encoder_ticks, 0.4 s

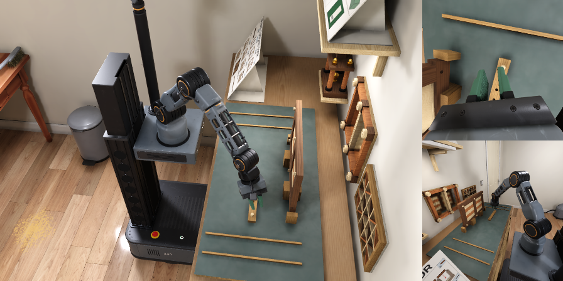R joints 42 32 97 -10 27 35, 468 -381 98, 26 -33 -91, -92 -38 -12, 22. Torso joints 502. Base. Camera 459 -1241 1322, -12 69 -72, 99 14 -3
2520,2410,3155,1934,2350,2451,22,502,0,0,2048

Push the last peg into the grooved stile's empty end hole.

2539,2460,3082,1928,2434,2330,22,502,0,0,2048
